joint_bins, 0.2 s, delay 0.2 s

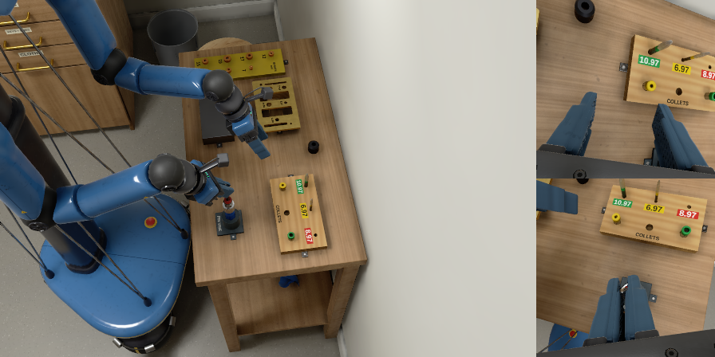R joints -13 -5 122 14 -87 157, 473 -72 191, 42 34 -84, 63 -78 0, 8. L joints -14 1 106 1 -78 -149, 536 103 135, 47 -13 -87, 23 -94 26, 60. Torso joints 788. Base. Camera 693 -716 1398, -9 49 -87, 99 14 -2

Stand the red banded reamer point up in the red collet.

128 128 128 128 128 128 0 128 128 128 128 128 128 163 128 128 128 128
